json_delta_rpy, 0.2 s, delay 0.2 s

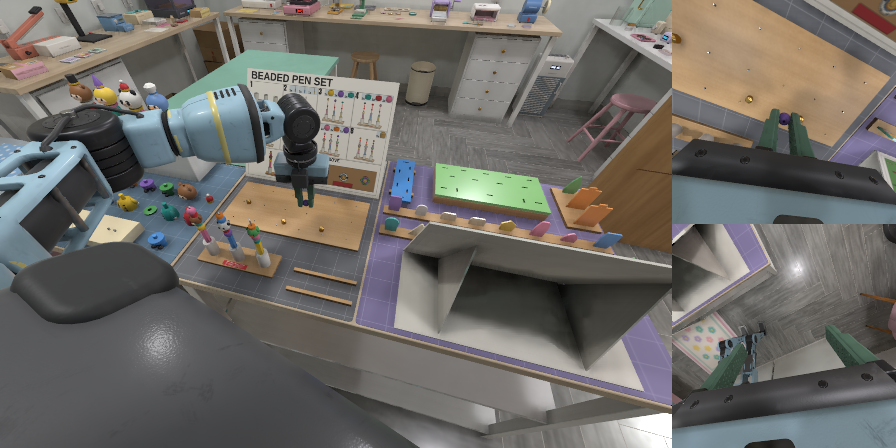R 390 -467 352, 0 0 -100, 0 -100 0, 110. L 556 338 73, -1 0 -100, 43 -90 -1, 15. Base. Head 30 48. Camera 184 39 515, 58 33 -74, 50 -87 0

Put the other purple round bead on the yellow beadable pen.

{"left": {"position": {"x": -33.2, "y": 3.4, "z": 31.0}, "grip": 0.11}}
